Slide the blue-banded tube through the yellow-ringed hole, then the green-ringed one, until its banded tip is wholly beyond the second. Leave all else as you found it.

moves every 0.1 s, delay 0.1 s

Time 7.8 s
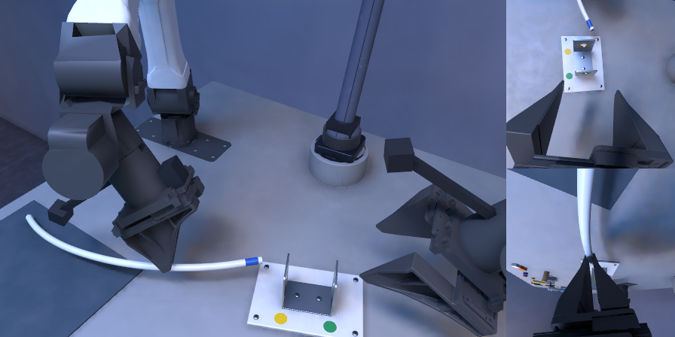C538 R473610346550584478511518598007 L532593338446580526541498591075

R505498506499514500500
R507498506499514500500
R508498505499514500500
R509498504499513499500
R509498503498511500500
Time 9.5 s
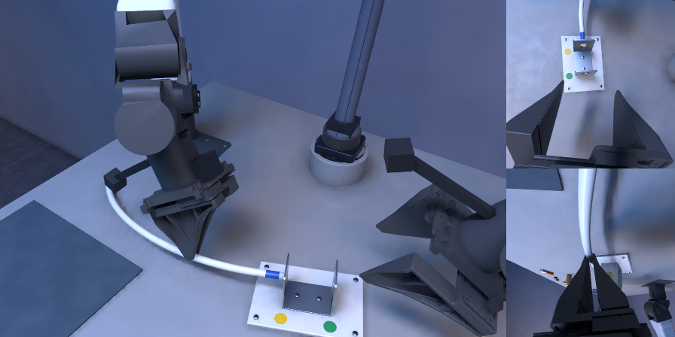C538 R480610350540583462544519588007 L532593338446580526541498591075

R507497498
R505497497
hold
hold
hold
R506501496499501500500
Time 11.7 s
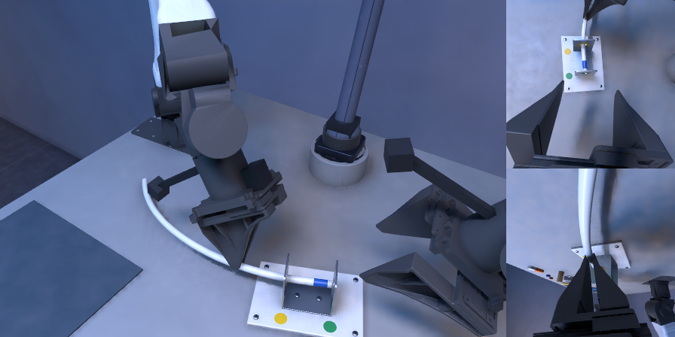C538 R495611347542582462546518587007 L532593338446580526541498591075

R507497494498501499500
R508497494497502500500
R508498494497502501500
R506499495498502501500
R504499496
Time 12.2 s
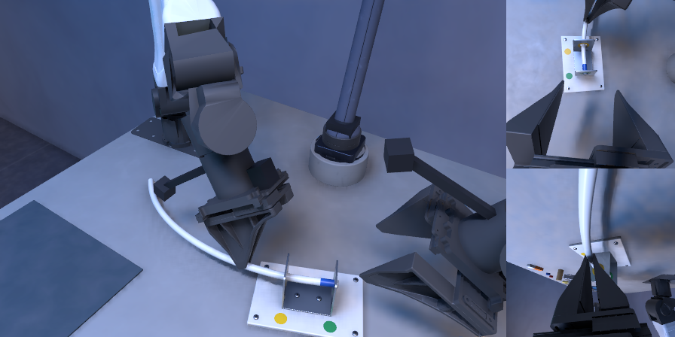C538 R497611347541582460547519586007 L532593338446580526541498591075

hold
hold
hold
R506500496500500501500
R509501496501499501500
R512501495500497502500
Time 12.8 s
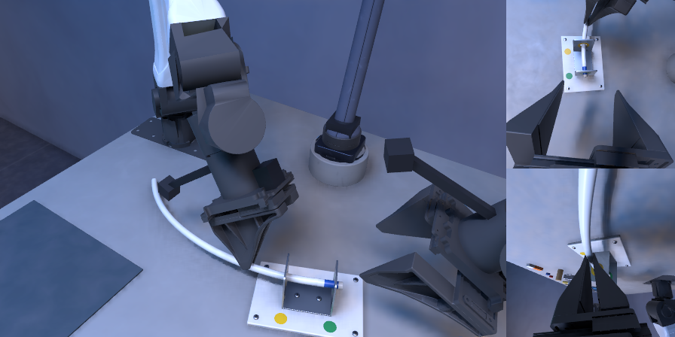C538 R499611347540582460546519586007 L532593338446580526541498591075

R512500494500496502500
R513500494500495502500
R512501495500495502500
R510501497
R507501498501497502500
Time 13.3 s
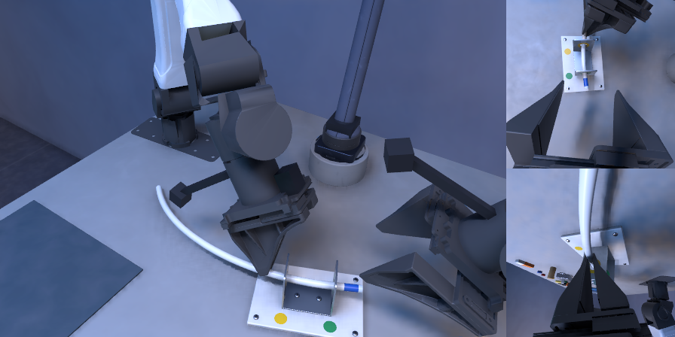C538 R504611344541583462541521589007 L532593338446580526541498591075

R504502499
hold
hold
R501502500501499501529
hold
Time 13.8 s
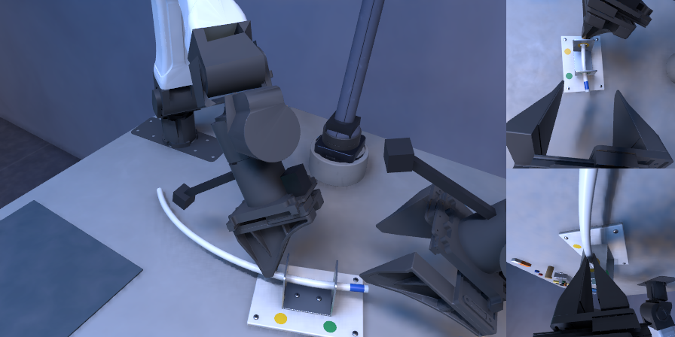C538 R505611344541583462539521589007 L532593338446580526541498591075

hold
hold
R501500501
R499495502
R496487504
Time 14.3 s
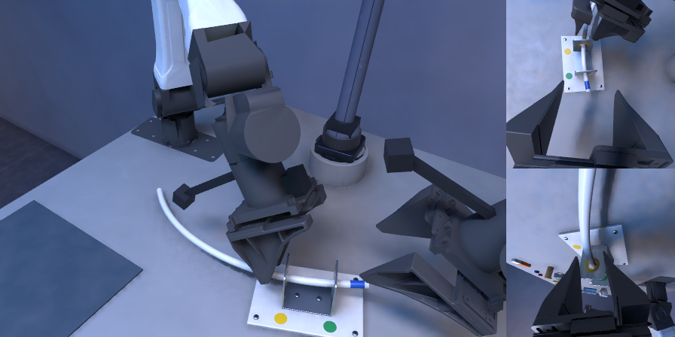C538 R505611344541583463539521590036 L532593338446580526541498591075

R493475507
R491463509498500499500
R488456509
R487456509
R490463508
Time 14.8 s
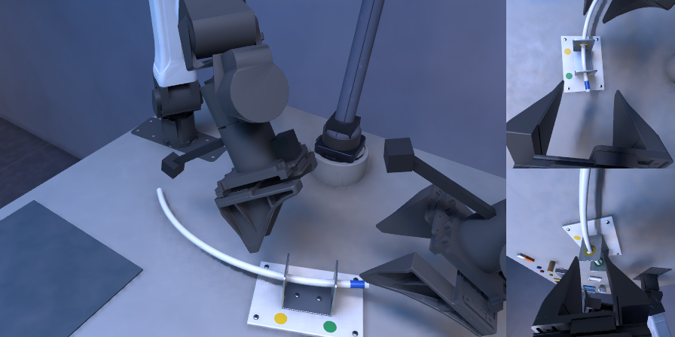C538 R500600349540584464540520590036 L532593338446580526541498591075

R493472507
R496482505
hold
hold
hold
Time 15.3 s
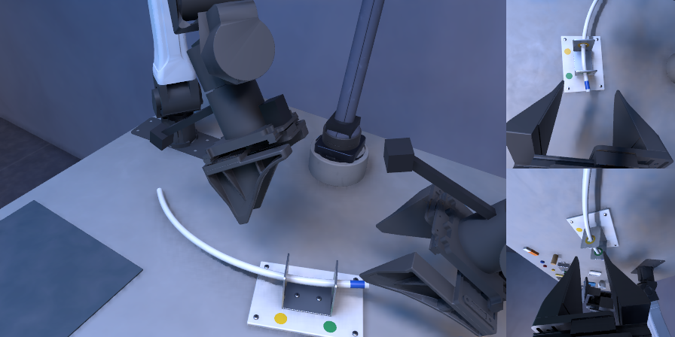C538 R498593352540584464540520590036 L532593338446580526541498591075

hold
hold
hold
hold
hold
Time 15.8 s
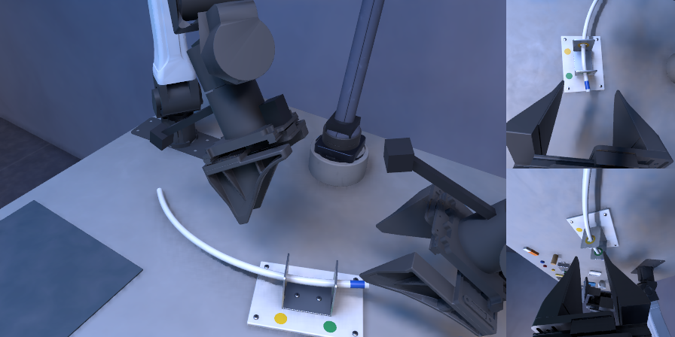C538 R498593352540584464540520590036 L532593338446580526541498591075

hold
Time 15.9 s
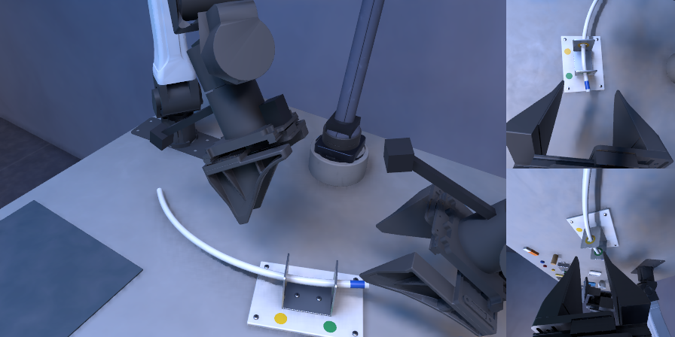C538 R498593352540584464540520590036 L532593338446580526541498591075

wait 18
R500492499
done
